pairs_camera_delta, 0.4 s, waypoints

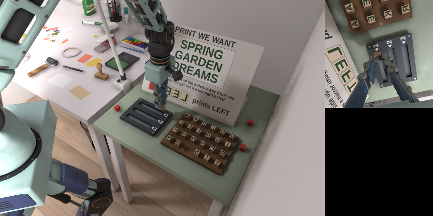R -5 -22 861, 1 71 70, -55 59 -59, 17. Base. Camera 673, -1 -70 -71

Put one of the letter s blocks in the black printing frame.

position x=-4 y=-3 z=+9 rotation rx=+0.2 ry=+0.1 rz=+0.0 grip=-17 | base forward=+0 left=+0 turn_left=+0.0
